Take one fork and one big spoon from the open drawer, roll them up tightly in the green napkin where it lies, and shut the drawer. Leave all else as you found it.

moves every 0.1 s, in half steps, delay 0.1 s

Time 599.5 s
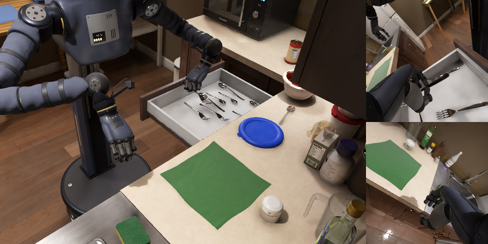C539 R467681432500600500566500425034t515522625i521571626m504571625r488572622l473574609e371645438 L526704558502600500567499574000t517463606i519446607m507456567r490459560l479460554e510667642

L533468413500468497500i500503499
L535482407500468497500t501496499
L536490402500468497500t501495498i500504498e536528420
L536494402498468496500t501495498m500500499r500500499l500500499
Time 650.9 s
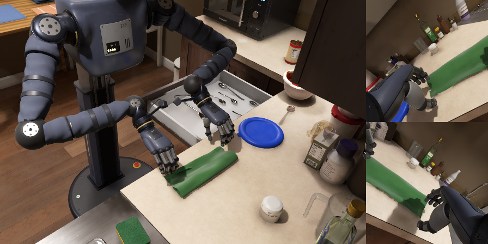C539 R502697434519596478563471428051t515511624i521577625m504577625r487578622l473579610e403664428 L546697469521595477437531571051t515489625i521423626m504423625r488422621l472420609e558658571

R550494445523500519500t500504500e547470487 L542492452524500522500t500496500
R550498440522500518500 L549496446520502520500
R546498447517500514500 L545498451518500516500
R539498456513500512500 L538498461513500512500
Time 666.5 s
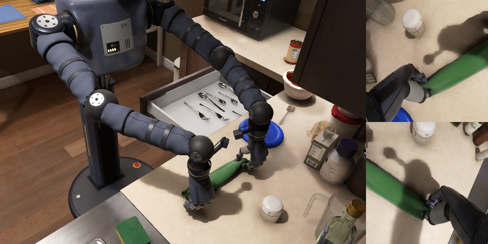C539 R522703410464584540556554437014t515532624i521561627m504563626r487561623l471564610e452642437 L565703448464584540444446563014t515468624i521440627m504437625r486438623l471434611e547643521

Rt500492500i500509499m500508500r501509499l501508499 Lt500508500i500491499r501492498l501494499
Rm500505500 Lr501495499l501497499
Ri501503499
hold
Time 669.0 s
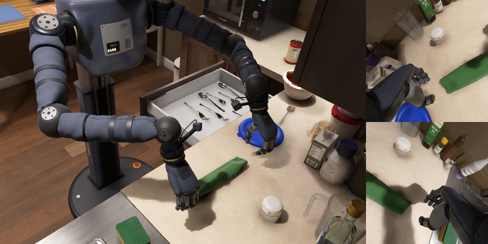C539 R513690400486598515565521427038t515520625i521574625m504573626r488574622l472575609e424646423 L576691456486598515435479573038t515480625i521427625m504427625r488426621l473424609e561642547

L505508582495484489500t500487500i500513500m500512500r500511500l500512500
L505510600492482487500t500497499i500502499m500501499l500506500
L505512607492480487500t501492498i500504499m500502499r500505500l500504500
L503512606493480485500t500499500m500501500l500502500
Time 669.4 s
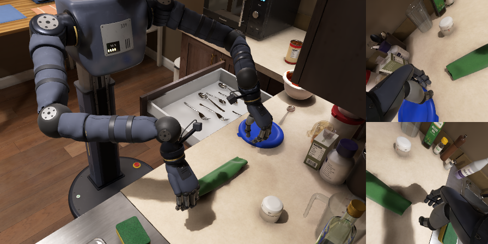C539 R513690400486598515565521427038t515520625i521574625m504573626r488574622l472575609e424646423 L577692472493599510426488566015t515467624i521438625m504438625r488437621l473436609e564644565

L503512606493480485500t501494499i499506500m500504500
L503512606493478485500t501491497i499506498m500504499
L505512607493478485500t500501500i500500501m500502500
L505512607493480485500t500501500i500499500m500499500
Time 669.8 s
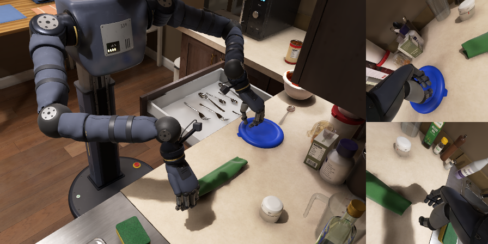C539 R513690400486598515565521427038t515520625i521574625m504573626r488574622l472575609e424646423 L578695496504600503415501553005t516462623i521443625m504440625r488440621l472438609e562642589

L503514606494480488500t499506502i500497501m500500501
L503514606494478488500t500499500i500501499
L503514606493478485500t500493498i500504499m500502499
L500514606493480485500t500502501i500498501m501500500
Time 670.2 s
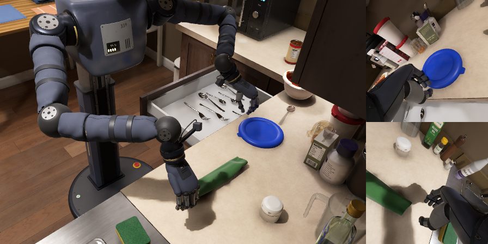C539 R513690400486598515565521427038t515520625i521574625m504573626r488574622l472575609e424646423 L579698520514599499409514538008t515464624i521441625m504440625r488440621l472438609e557634608

L496514605493482485500i500498501m500500501
L491512605494486488500m500499501
L480512604495490489500
L468512600494494491500
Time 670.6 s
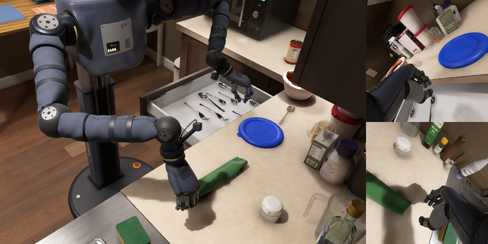C539 R513690400486598515565521427038t515520625i521574625m504573626r488574622l472575609e424646423 L579701543525597496407526525009t515465624i521441625m504440626r488440621l472438609e550621622

L455512596496502492500e469440529
L445512591498508496500
L436510582498512499500
L428510576500516500500
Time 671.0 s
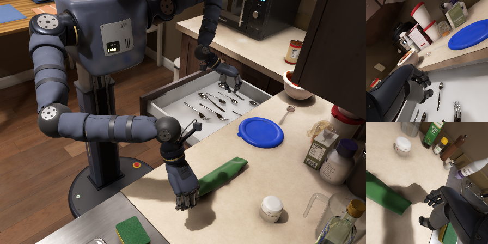C539 R513690400486598515565521427038t515520625i521574625m504573626r488574622l472575609e424646423 L570703564531595493408532525010t515466624i521441625m504440625r488440621l472438609e543607628

L423510570500522500500
L419508565502524501500
L416508562502526501500
L416508562500526503500
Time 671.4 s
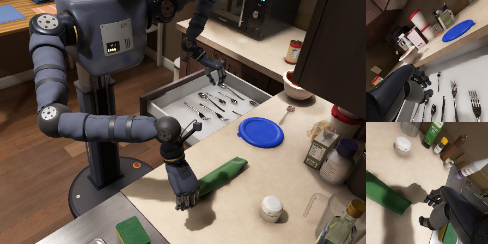C539 R513690400486598515565521427038t515520625i521574625m504573626r488574622l472575609e424646423 L552705580530595488413532538010t515466624i521441625m504440625r488440621l472438609e541599628

L416510562502526504500
L416510562502526504500
L416508562500526503500
L416508562502526501500
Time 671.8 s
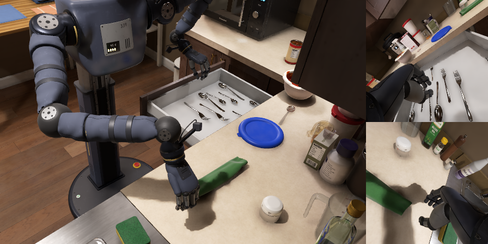C539 R513690400486598515565521427038t515520625i521574625m504573626r488574622l472575609e424646423 L533707594525596484422530555010t515466624i521441625m504440625r488440621l472438609e543602627

L416510562502526501500e519568494
L416510562502528504500e512576497
L416510562502526504500
L417512561502526501500
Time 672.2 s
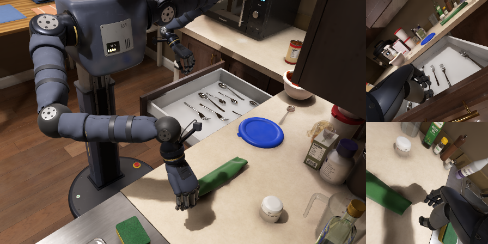C539 R513690400486598515565521427038t515520625i521574625m504573626r488574622l472575609e424646423 L514708608519596480435528570010t515466624i521441625m504440625r488440621l472438609e546617626

L419528555502524501500e472578519
L427546546503520502500e462574522
L447572526502514501500
L468594507502508501500
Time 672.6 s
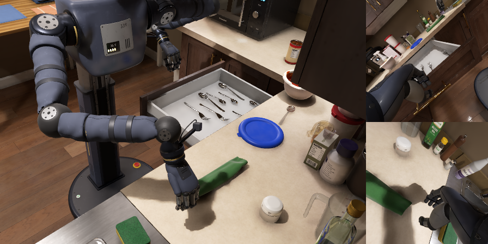C539 R513690400486598515565521427038t515520625i521574625m504573626r488574622l472575609e424646423 L496714620515596478448526581010t515466624i521441625m504440625r488440621l472438609e540634630

L484604496
L490604490
L490602490
L490596490
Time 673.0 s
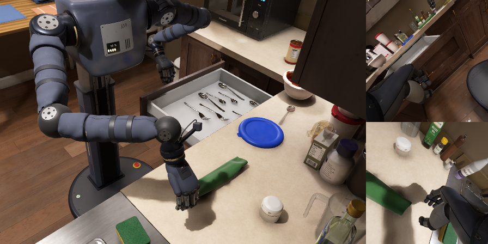C539 R513690400486598515565521427038t515520625i521574625m504573626r488574622l472575609e424646423 L491737621513597477451526583010t515466624i521441625m504440625r488440621l472438609e532650631

L491578491
L495554494
L498526496
hold
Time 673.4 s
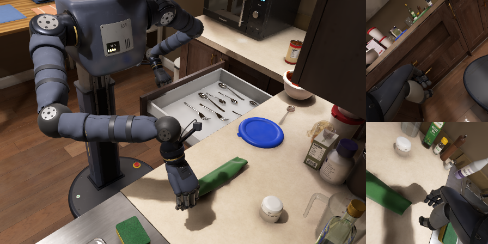C539 R513690400486598515565521427038t515520625i521574625m504573626r488574622l472575609e424646423 L489754619513597478451526583010t515466624i521441625m504440625r488440621l472438609e525661629

L500500500
hold
L503500500
L510498490500498500500
L522498476
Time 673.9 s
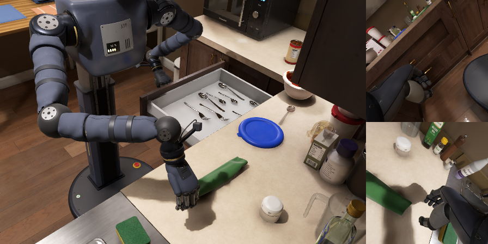C539 R513690400486598515565521427038t515520625i521574625m504573626r488574622l472575609e424646423 L489755619513597478451526583010t515466624i521441625m504440625r488440621l472438609e524661629

L534500463502496501500
L542500452503496502500
L558498436502494501500e544472483
L567498427502494504500e548468481
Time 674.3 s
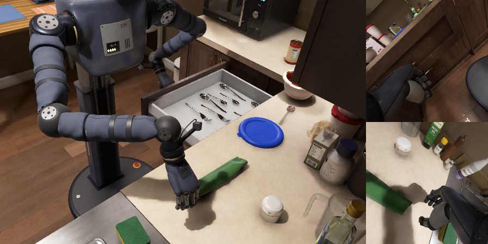C539 R513690401486598515565521427038t515520625i521574625m504573626r488574622l472575609e424646423 L495755612514597479448525582009t515466624i521441625m504442625r488441621l472438609e529658628

L569498424502494504500
L569498424505492504500
L568496426505492504500m500498501
L569496424502492504500
